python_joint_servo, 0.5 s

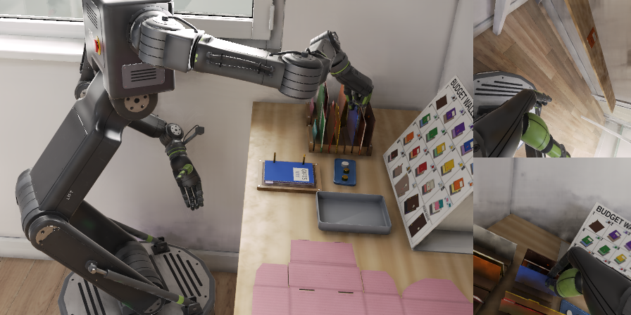R joints 81 40 -89 90 -134 74 -86, 611 -210 910, 9 15 -98, 84 -54 0, 0, tips 15 41 124, 16 53 126, 6 44 69, -10 41 62, -21 40 56. L joints -19 8 -19 81 67 -59 32, 176 -23 607, -40 -91 -8, -52 16 84, 96, tips 15 12 123, 21 -106 124, 4 -106 125, -13 -107 122, -28 -104 102. Torso joints 411. Base. Camera -338 -1427 1616, 37 78 -51, 91 -41 3
right.servo_j([1.407, 0.691, -1.549, 1.563, -2.343, 1.287, -1.509])
right.gripper.move(0.000)
right.move_thumb(0.015, 0.041, 0.124)
right.move_index(0.016, 0.053, 0.126)
right.move_middle(0.006, 0.044, 0.069)
right.move_ring(-0.010, 0.041, 0.062)
right.move_little(-0.021, 0.040, 0.056)
left.servo_j([-0.328, 0.147, -0.331, 1.408, 1.173, -1.023, 0.567])
left.gripper.move(0.096)
left.move_thumb(0.015, 0.012, 0.123)
left.move_index(0.021, -0.106, 0.124)
left.move_middle(0.004, -0.106, 0.125)
left.move_ring(-0.013, -0.107, 0.122)
left.move_little(-0.028, -0.104, 0.102)
torso.move(0.411)
base.move(0.000, 0.000, 0.000)

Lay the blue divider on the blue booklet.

right.servo_j([1.550, 0.724, -1.468, 1.611, -2.158, 1.492, -1.542])
right.move_thumb(0.016, 0.053, 0.120)
right.move_index(0.018, 0.040, 0.121)
right.move_middle(0.006, 0.044, 0.064)
right.move_ring(-0.010, 0.042, 0.056)
right.move_little(-0.021, 0.041, 0.052)
